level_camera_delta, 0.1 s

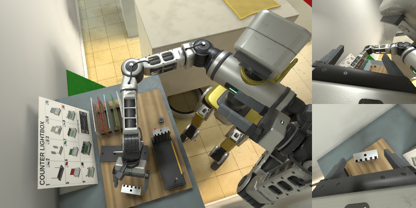R -123 827 62, -8 79 -61, -99 0 13, 110. L 175 415 217, -72 6 69, 61 53 59, 110. Base. Camera 1845, -2 89 46, 100 3 0

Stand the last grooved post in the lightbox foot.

R498507501499501500500 L500500501 B500500500
